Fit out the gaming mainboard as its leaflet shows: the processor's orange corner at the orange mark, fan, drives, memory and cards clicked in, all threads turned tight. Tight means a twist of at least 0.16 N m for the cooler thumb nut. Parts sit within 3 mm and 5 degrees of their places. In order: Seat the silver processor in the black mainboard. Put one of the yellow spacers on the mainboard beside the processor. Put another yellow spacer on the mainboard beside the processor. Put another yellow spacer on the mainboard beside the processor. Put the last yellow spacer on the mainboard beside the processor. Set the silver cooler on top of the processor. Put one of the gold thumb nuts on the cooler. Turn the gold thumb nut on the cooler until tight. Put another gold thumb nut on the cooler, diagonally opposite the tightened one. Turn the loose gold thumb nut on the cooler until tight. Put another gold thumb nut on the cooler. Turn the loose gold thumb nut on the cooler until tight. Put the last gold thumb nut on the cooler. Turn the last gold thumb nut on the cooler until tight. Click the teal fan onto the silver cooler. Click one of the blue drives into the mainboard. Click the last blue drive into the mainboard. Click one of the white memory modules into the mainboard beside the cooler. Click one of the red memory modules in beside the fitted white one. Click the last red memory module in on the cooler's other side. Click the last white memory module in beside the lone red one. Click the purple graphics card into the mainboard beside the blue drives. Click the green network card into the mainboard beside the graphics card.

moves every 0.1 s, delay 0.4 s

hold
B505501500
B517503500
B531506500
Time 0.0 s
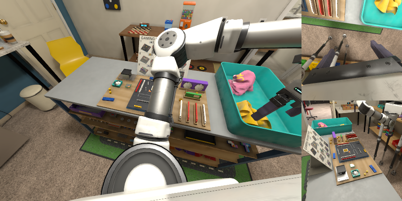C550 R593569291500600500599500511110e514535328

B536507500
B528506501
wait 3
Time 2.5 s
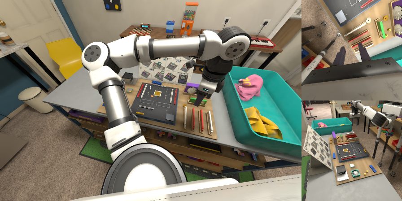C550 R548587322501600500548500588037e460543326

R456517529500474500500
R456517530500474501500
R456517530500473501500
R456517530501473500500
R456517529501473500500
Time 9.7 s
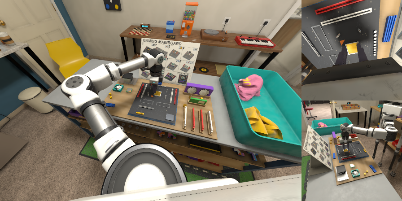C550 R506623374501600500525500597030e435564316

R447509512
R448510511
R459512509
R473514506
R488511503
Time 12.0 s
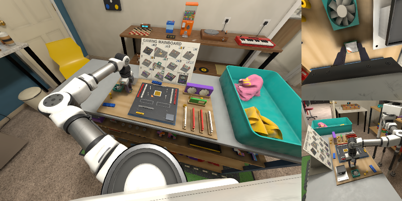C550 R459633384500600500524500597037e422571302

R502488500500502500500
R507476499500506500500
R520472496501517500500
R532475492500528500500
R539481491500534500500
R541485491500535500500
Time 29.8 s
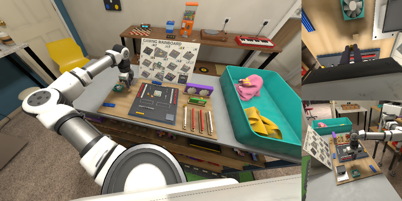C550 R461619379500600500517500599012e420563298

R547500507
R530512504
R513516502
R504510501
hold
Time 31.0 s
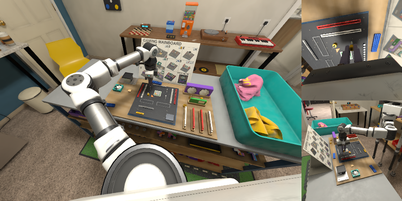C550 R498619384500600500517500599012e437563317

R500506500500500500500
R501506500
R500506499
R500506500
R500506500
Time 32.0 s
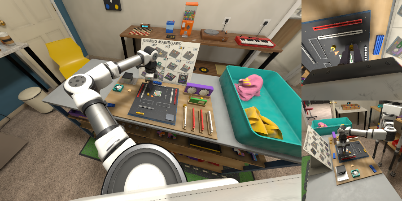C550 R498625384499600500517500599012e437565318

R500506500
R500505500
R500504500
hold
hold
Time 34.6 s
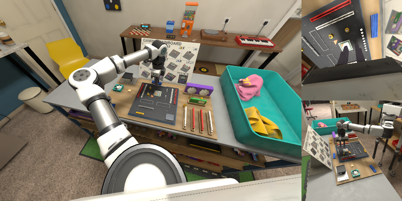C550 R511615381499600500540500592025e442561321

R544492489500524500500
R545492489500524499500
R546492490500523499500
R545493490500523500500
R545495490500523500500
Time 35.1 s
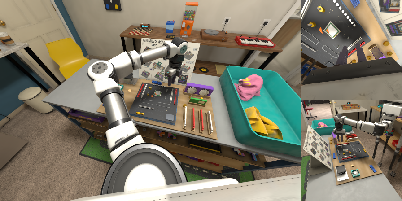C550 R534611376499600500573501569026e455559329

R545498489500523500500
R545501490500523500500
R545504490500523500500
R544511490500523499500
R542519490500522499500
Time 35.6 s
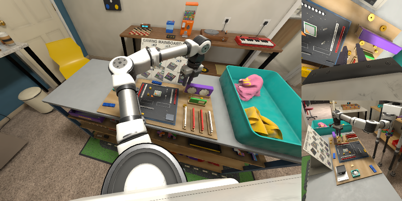C550 R557607370500600500594500534026e472558335

R536532492500519500500
R529539494500515500500
R518538496500509499500
R509529498500505499500
R503516499
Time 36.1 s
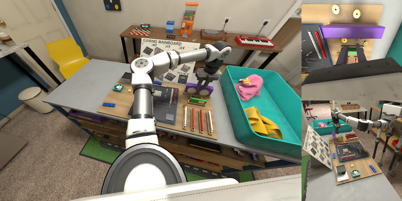C550 R579613365500600500600500495026e491561339

hold
hold
hold
R502506500
R503512499501500500500
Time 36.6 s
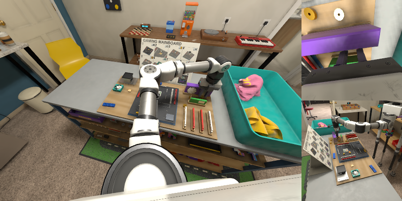C550 R585627363500600499598500483026e498569340

R502515499
R500512499
R500508500
hold
hold
R500499500500500500474
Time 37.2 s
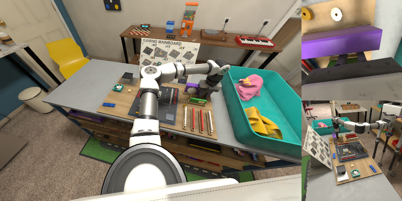C550 R586631363500600500598500483026e498571340

hold
R500500500
hold
hold
hold
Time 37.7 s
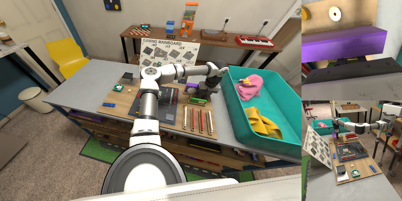C550 R586633363500600500598500483026e498572340

R500498500
R499487500
R496473501500499500500
R488461502500495500500
R477457504500491500500
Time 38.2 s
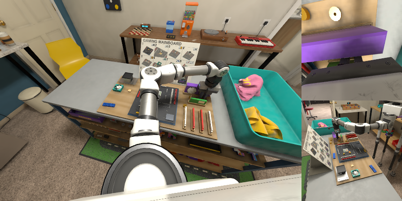C550 R586633363500600500598500483013e498572340

R466461507500487500500
R458469509499484501500
R453480511499482501500
R451489511500481500500
R450497511500481500500
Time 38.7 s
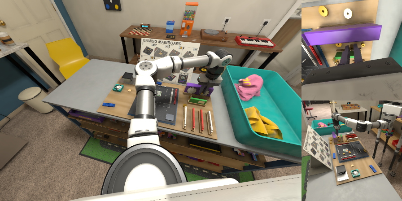C550 R580617364500600501600500491013e494565339

R451501511500481500500
R451505511499481500500
R451509511499481500500e463508488
R451512512500481500500
R454514511500482501500
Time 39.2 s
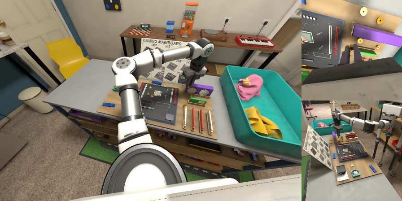C550 R558610369500600501598500520013e474559336

R463515508500485501500
R475517505500490500500
R488512503500495500500
hold
R500500500
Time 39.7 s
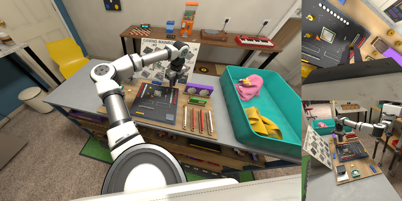C550 R534614375500600500586500550013e456562330

hold
hold
R500501500
R500503500
R500505501
R500506501
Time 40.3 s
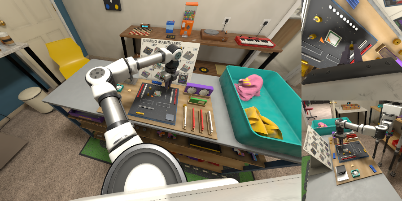C550 R527619376500600500581500558013e451564328

R500506500
R500506499
R499507500
R500506500
R500505500
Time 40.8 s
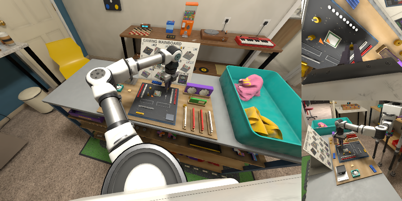C550 R527621377500600500581500558013e451565328

R500506500
R500506501
R500506500
R500506500
R500507500
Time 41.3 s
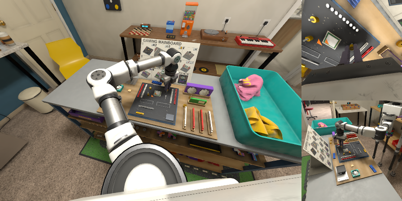C550 R527624376500600500581500558013e451566328

R500506500
R500506500
R500505500
R500504500
hold
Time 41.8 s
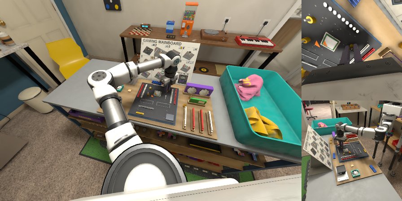C550 R527627377500600500581500558013e451568328

R500500500
hold
hold
hold
hold
hold
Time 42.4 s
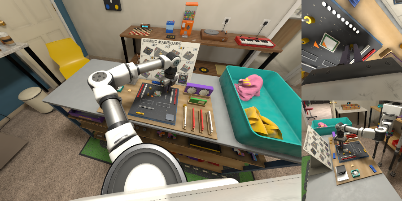C550 R527628377500600500581500558013e451568328

R500501500500500500510
R500501500500500500508
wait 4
R500499500
R501491500
R501479500500501500500
R509469497500504500500
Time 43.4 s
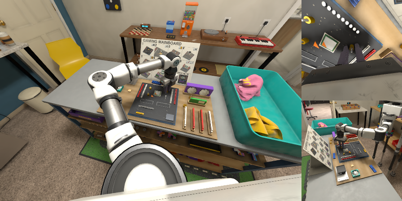C550 R527628376500600500581500558021e451569328

R521465493500509500505
R534470489500514500500
R541481487500517501500
R545491486500519501500
R546494486500519500500
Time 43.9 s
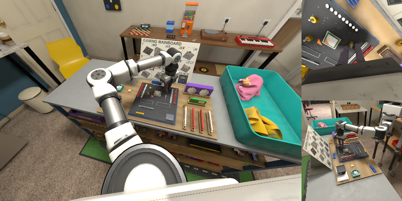C550 R527623376500600500582500557021e452565328

R546494486500519499500
R545494485500519500500
R546496485500519500500
R546498486500519500500
R545506486500518500500
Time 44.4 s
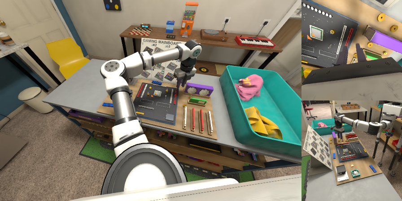C550 R548612370499600500595501531026e466560334

R544518486500518500500
R544527486500518499500
R543531487500518499500
R535530489500514499500
R523527493500509500500
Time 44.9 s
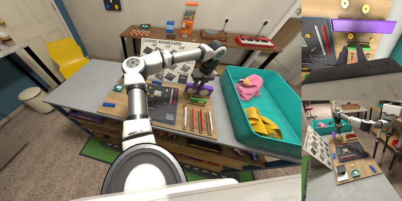C550 R571611362499600500600501498026e485560338

R511519497500505500500
R504509498
hold
hold
hold
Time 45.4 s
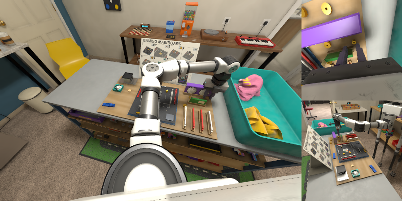C550 R590625356499600500596501472026e501568339

R501506501500500499500
R501512501
R500516501
R500513500
R500508500
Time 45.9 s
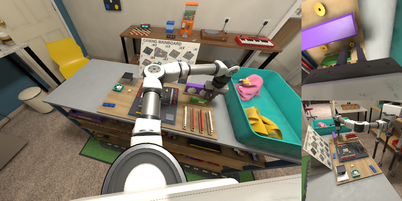C550 R591627355499600500595501470026e502569339

hold
hold
R500500500500500500474
hold
hold
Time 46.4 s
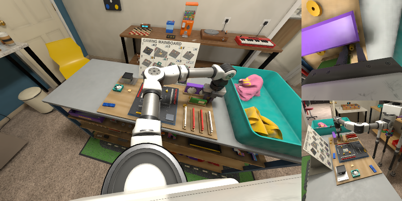C550 R591633356500600500595500470026e502572340

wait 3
R500498500
R498488500500499500500
R494475500500498500500
R485465501500494500500
R474462502500490500500
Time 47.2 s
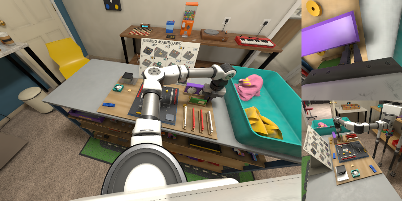C550 R591633356500600500595500470012e502572340

R464469503500486500500
R456478503499483500500
R453486503499482500500
R453489503500482501500
R453494503500482501500
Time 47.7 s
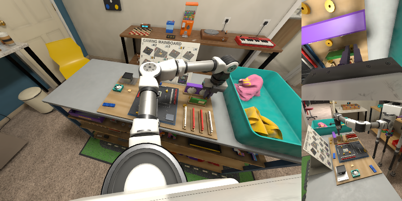C550 R585621356500600500597500478012e496565339

R453498503499481501500e458501489
R453502504499481500500
R453504504499482500500
R453504504500482500500
R453504503500482501500
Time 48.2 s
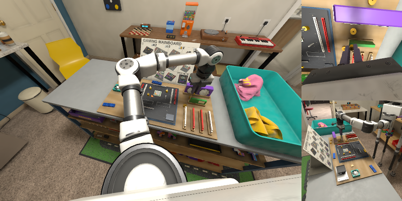C550 R563613358500600501600500508012e475560336

R454505503500482501500
R456507503499482500500
R465511503500486500500
R476513502500491500500
R489510501500495500500
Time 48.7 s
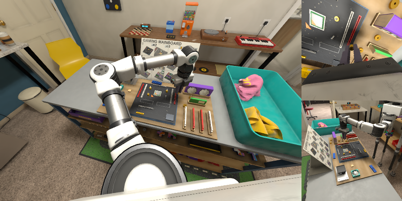C550 R539614360501600500592499539012e454561329

R496504500
hold
hold
hold
R500500501500501501500
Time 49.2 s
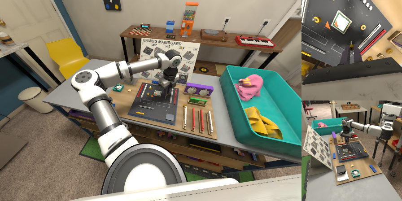C550 R524619361501600500581499558012e442563321

R500501501
R500503501500501502500
R499505500
R500506500
R500506500
R500506500
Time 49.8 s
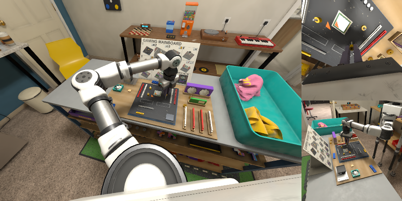C550 R523619362500600500582500558012e442563322

R500506500
R500506500
R500506500
R500506500
R500506500
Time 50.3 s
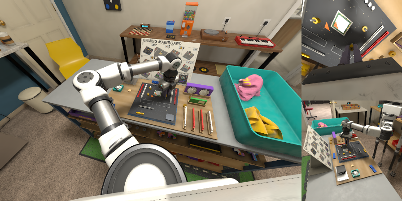C550 R523622362499600500582501558012e443564322

R500506500
R500506500
R500507500
R500507500
R500505500
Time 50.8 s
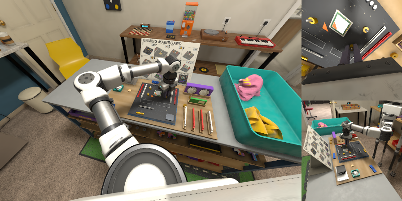C550 R523625362499600500582501558012e443566322

R500502500
R500502500
hold
hold
R500500500
hold
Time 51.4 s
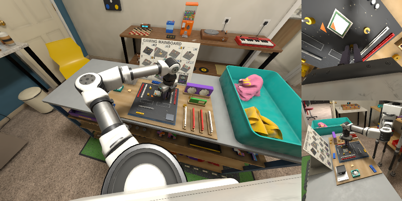C550 R523628362499600500582501558012e443567323

hold
hold
R500500500500500500510
R500500500500500500509
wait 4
R500497500
R499486501
R495475504500499500500
R481472513500494499500
R467477523500490499540
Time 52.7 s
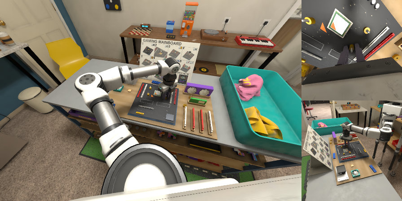C550 R523628362499600500582501558021e443567322

R457486531500487500540
R454493534500487500540
R453497534500486500540
R453497534500486500540
R453497535500486500531
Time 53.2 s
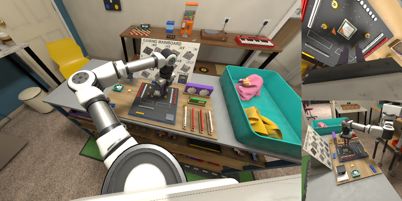C550 R516618367500600500577500563021e440562319

R453497535501487500500
R452497535501487500500
R452496534501486500500
R453497535500486500500
R453497535500486500500
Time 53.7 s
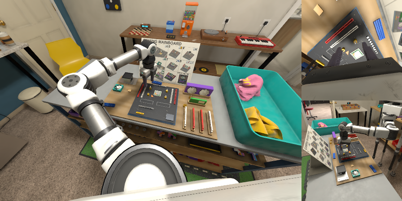C550 R493615384500600499560501580069e435562315

R453498535501487500500
R455499533501487500500
R465505526501490500500
R477510518501493501500
R489508509
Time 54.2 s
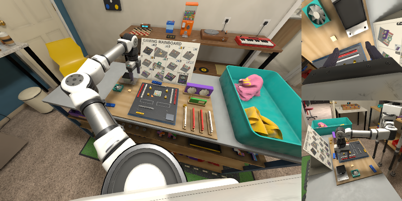C550 R469614402501600499540501592081e437563318

R497503504
hold
R501500501500500500500
R500500500
hold
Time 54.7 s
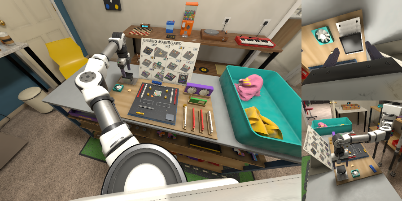C550 R454616413501600500525500597081e444565323

R501506500
R502515500
R501521499
R500521499
R500515500
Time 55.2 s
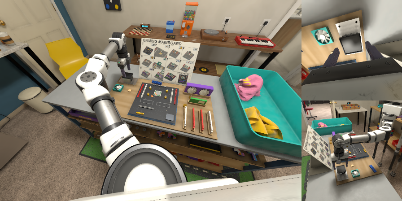C550 R454616413500600500525500597081e444565323

hold
R500502500
R500500500500500501460
R500500500500500501460
R500500500500500500460
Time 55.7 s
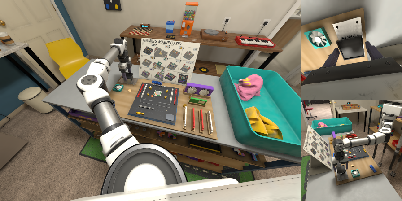C550 R454625413500600500525500597081e443569323

hold
R500500500500500500460
R500500500500500500490
R500500500500500500490
R501492499500500500490
